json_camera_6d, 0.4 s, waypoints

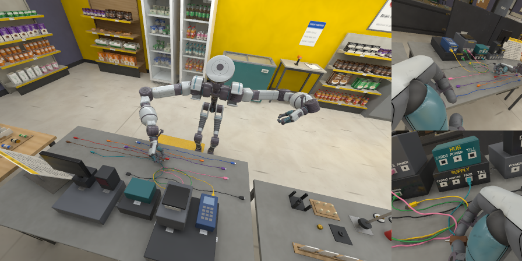R -259 234 1174, 56 78 28, -45 57 -69, 0, tips 24 43 133, 27 71 136, 9 54 82. L 641 -87 1175, -73 20 65, 45 -58 68, 10, tips 24 -36 133, 26 -80 135, 9 -55 93. Base. Camera 1013, 9 -74 -67
{"right": {"position": [-0.259, 0.234, 1.174], "rotation": [0.695, -0.261, -0.670, -0.448, 0.571, -0.688], "gripper": 0.000, "thumb": [0.024, 0.043, 0.133], "index": [0.027, 0.071, 0.136], "middle": [0.009, 0.054, 0.082]}, "left": {"position": [0.641, -0.087, 1.175], "rotation": [-0.514, -0.791, -0.332, 0.446, -0.577, 0.684], "gripper": 0.010, "thumb": [0.024, -0.036, 0.133], "index": [0.026, -0.080, 0.135], "middle": [0.009, -0.055, 0.093]}, "base": [0.000, 0.000, 0.000]}

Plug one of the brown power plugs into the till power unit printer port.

{"right": {"position": [-0.264, 0.244, 1.137], "rotation": [0.610, -0.115, -0.784, -0.690, 0.408, -0.597], "gripper": 0.000, "thumb": [0.027, 0.063, 0.122], "index": [0.031, 0.051, 0.123], "middle": [0.009, 0.055, 0.078]}, "left": {"position": [0.641, -0.086, 1.175], "rotation": [-0.514, -0.791, -0.333, 0.446, -0.578, 0.684], "gripper": 0.010, "thumb": [0.024, -0.036, 0.133], "index": [0.026, -0.080, 0.135], "middle": [0.009, -0.055, 0.092]}, "base": [0.000, 0.000, 0.000]}
